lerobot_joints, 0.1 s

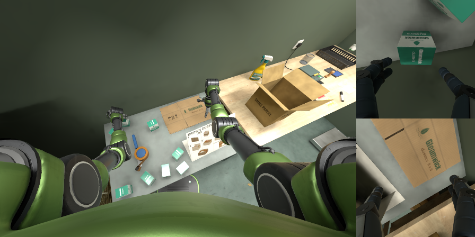R joints 0 39 49 0 -116 0, 667 -220 225, 21 0 -98, 98 0 21, 126, tips 0 -75 146, 12 74 147, -12 74 147. L joints 24 22 58 -42 -51 -84, 624 507 136, 38 5 -92, -5 100 3, 92, tips 0 56 145, 12 -54 147, -12 -54 147. Torso joints 816. Base. Head 0 60. Camera 103 1 1025, 50 0 -87, 0 -100 0
{"right_j1.pos": 0.0, "right_j2.pos": 39.0, "right_j3.pos": 49.0, "right_j4.pos": 0.1, "right_j5.pos": -115.8, "right_j6.pos": 0.0, "right_grip.pos": 100, "right_thumb_x.pos": 0.0, "right_thumb_y.pos": -74.9, "right_thumb_z.pos": 145.6, "right_index_x.pos": 11.5, "right_index_y.pos": 73.6, "right_index_z.pos": 146.7, "right_middle_x.pos": -11.5, "right_middle_y.pos": 73.6, "right_middle_z.pos": 146.7, "left_j1.pos": 24.0, "left_j2.pos": 21.7, "left_j3.pos": 57.6, "left_j4.pos": -41.6, "left_j5.pos": -50.8, "left_j6.pos": -84.3, "left_grip.pos": 73, "left_thumb_x.pos": 0.0, "left_thumb_y.pos": 55.5, "left_thumb_z.pos": 145.5, "left_index_x.pos": 11.5, "left_index_y.pos": -53.9, "left_index_z.pos": 146.9, "left_middle_x.pos": -11.5, "left_middle_y.pos": -54.2, "left_middle_z.pos": 147.1, "t1.pos": 815.9, "forward.pos": 0.0, "left.pos": 0.0, "turn_left.pos": 0.0, "pan.pos": 0.1, "tilt.pos": 59.9}

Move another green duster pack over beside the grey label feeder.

{"right_j1.pos": 0.0, "right_j2.pos": 39.0, "right_j3.pos": 48.9, "right_j4.pos": 0.1, "right_j5.pos": -115.7, "right_j6.pos": -0.1, "right_grip.pos": 100, "right_thumb_x.pos": 0.0, "right_thumb_y.pos": -74.8, "right_thumb_z.pos": 145.6, "right_index_x.pos": 11.5, "right_index_y.pos": 73.6, "right_index_z.pos": 146.8, "right_middle_x.pos": -11.5, "right_middle_y.pos": 73.6, "right_middle_z.pos": 146.8, "left_j1.pos": 22.1, "left_j2.pos": 22.8, "left_j3.pos": 60.6, "left_j4.pos": -35.1, "left_j5.pos": -58.6, "left_j6.pos": -98.8, "left_grip.pos": 66, "left_thumb_x.pos": 0.0, "left_thumb_y.pos": 50.5, "left_thumb_z.pos": 145.5, "left_index_x.pos": 11.5, "left_index_y.pos": -49.9, "left_index_z.pos": 147.0, "left_middle_x.pos": -11.5, "left_middle_y.pos": -45.2, "left_middle_z.pos": 147.1, "t1.pos": 816.0, "forward.pos": 0.2, "left.pos": 0.0, "turn_left.pos": 0.0, "pan.pos": 0.1, "tilt.pos": 59.9}
